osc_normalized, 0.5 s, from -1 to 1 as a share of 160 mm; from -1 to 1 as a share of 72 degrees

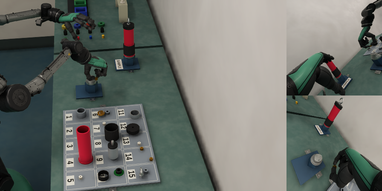R 545 -119 92, -1 0 -100, 99 12 -1, 1, tips 17 34 107, 19 56 108, 7 44 69, -10 41 61, -21 40 55. L 620 165 154, 39 -60 -70, -39 59 -71, 96, tips 15 12 123, 21 -106 124, 4 -106 125, -12 -107 122, -28 -104 102. Base. Camera -124 -1665 1184, 41 71 -58, 86 -50 0

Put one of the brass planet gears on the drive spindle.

[0.064, 0.317, -0.075, -0.004, 0.000, 0.076, 1.00, 0.000, 0.000, 0.000, 0.000, 0.000, 0.000, 0.000, 0.000, 0.000, 0.000, 0.000, 0.000, 0.000, 0.000, 0.000, 0.000, 0.000, 0.000, 0.000, 0.000, 0.000, -1.00, 0.000, 0.000, 0.000, 0.000, 0.000, 0.000, 0.000, 0.000, 0.000, 0.000, 0.000, 0.000, 0.000, 0.000, 0.000, 0.000, 0.000, 0.000]
